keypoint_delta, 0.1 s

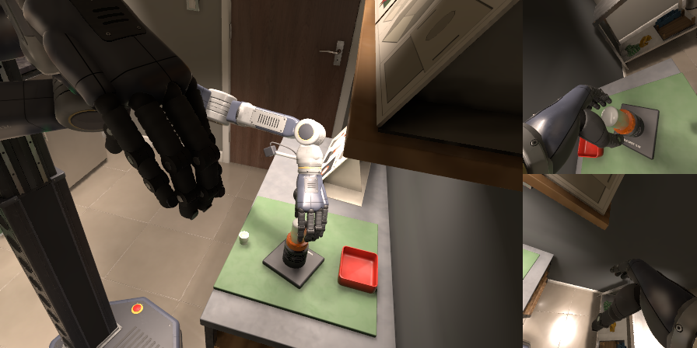R -80 171 244, 0 100 0, 84 0 -54, 96, tips 15 -12 123, 21 106 124, 4 106 125, -13 107 122, -28 104 102. L 138 609 625, 0 100 0, -6 0 100, 69, tips 15 -7 125, 21 -91 126, 4 -93 126, -12 -93 122, -27 -94 107. Base. Camera 1592, 4 59 81, 100 -6 0

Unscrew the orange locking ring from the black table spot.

R500500500499500500499500500 L500521499535500501463499499t500506499i500498499m500500500r500500500l500500500 B500500500
